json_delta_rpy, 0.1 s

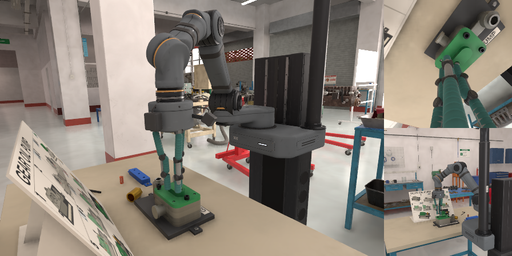R 557 163 903, 0 0 -100, -14 -99 0, 20. Base. Camera 816 609 1139, -56 -80 -19, -81 58 -3

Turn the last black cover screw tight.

{"arm": {"position": {"x": 13.2, "y": -16.4, "z": 1.9}, "rotation": {"roll": 0.1, "pitch": 0.0, "yaw": 2.1}}}
